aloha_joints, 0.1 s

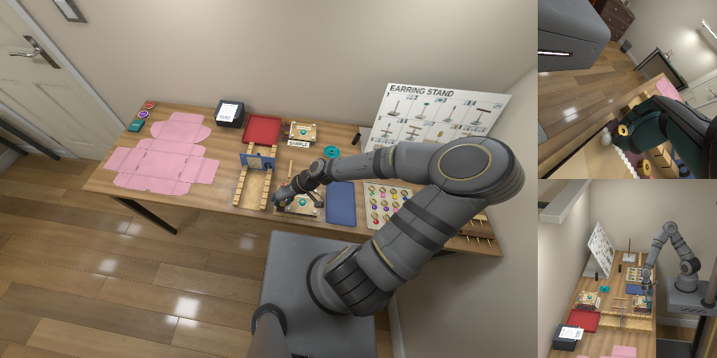R joints 45 41 59 136 6 24 -101, 294 167 41, 0 0 -100, -23 97 0, 14, tips 13 26 105, 18 53 106, 3 51 105. Torso joints 553. Base. Head 9 60. Camera 5 170 708, 50 8 -86, 16 -99 0
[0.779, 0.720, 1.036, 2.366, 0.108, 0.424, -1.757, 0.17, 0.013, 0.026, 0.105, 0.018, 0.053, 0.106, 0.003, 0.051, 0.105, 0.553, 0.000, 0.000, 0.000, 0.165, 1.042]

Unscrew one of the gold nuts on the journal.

[0.654, 0.767, 0.983, 2.230, -0.005, 0.654, -1.880, 0.00, 0.014, 0.037, 0.101, 0.017, 0.044, 0.103, 0.003, 0.049, 0.104, 0.553, 0.000, 0.000, 0.000, 0.164, 1.042]
